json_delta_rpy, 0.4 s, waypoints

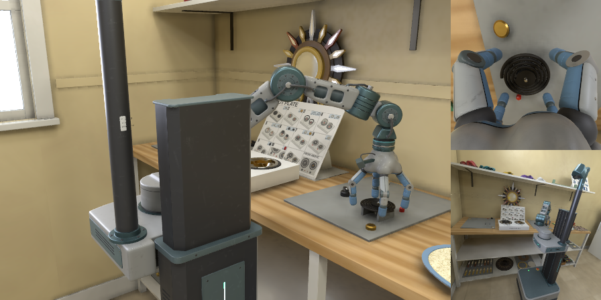R -263 -531 54, 0 0 -100, 67 -74 0, 122, tips 0 -71 157, 70 0 158, 0 71 157, -70 0 158. Base. Camera -911 479 505, 79 -56 -25, -58 -81 -2

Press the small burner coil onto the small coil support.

{"arm": {"position": {"x": 0.4, "y": 0.1, "z": -8.2}, "rotation": {"roll": -0.1, "pitch": 0.1, "yaw": 0.0}, "grip": 0.62, "thumb": {"thumb_x": 0.0, "thumb_y": 10.4, "thumb_z": 0.0}, "index": {"index_x": -13.9, "index_y": 0.0, "index_z": 0.0}, "middle": {"middle_x": 0.0, "middle_y": -9.5, "middle_z": 0.1}, "ring": {"ring_x": 14.9, "ring_y": 0.0, "ring_z": 0.0}}, "base": {"forward": -0.3, "left": 0.0, "turn_left": 0.0}}
